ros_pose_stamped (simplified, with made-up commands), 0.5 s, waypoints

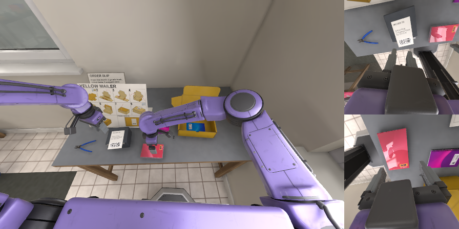R 393 110 92, 0 -1 -100, 100 4 0, 94. L 397 350 221, 0 0 -100, -29 -96 0, 29. Base. Camera 125 3 695, 62 2 -78, 4 -100 0
right_pose: {position: {x: 0.3932, y: 0.1097, z: 0.0922}, orientation: {x: 0.694, y: 0.720, z: -0.003, w: 0.003}}
right_gripper: {position: 0.0940}
left_pose: {position: {x: 0.3968, y: 0.3499, z: 0.2213}, orientation: {x: -0.989, y: 0.148, z: -0.002, w: 0.001}}
left_gripper: {position: 0.0288}
base: {forward: 0.0000, left: 0.0000, turn_left: 0.000}

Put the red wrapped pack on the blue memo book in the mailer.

right_pose: {position: {x: 0.3783, y: 0.1331, z: 0.0762}, orientation: {x: 0.694, y: 0.720, z: 0.000, w: 0.002}}
left_pose: {position: {x: 0.3976, y: 0.3499, z: 0.2206}, orientation: {x: -0.989, y: 0.148, z: -0.002, w: 0.001}}
